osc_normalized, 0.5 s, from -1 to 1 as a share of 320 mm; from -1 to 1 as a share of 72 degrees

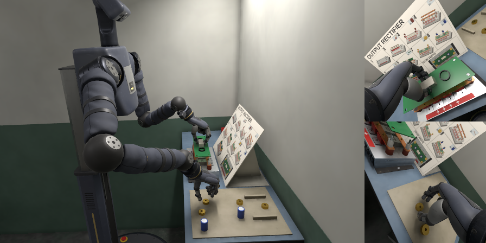R 422 -229 890, 0 0 -100, 85 53 0, 37, tips 15 21 124, 24 73 125, 6 73 125, -10 40 66, -21 39 59. L 422 75 988, 0 0 -100, -100 -2 0, 18, tips 15 -30 124, 24 -63 125, 6 -64 125, -10 -42 56, -22 -41 51. Base. Camera 369 -1039 1475, -3 95 -32, 100 2 -4

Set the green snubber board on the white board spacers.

[0.000, 0.000, 0.000, 0.000, 0.000, 0.000, 0.24, 0.000, 0.000, 0.000, 0.000, 0.000, 0.000, 0.000, 0.000, 0.000, 0.000, 0.000, 0.000, 0.000, 0.000, 0.000, 0.000, 0.001, -0.023, -0.007, 0.000, 0.007, 0.92, 0.000, 0.000, 0.000, 0.000, 0.000, 0.000, 0.000, 0.000, 0.000, 0.000, 0.000, 0.000, 0.000, 0.000, 0.000, 0.000, 0.000, 0.000]
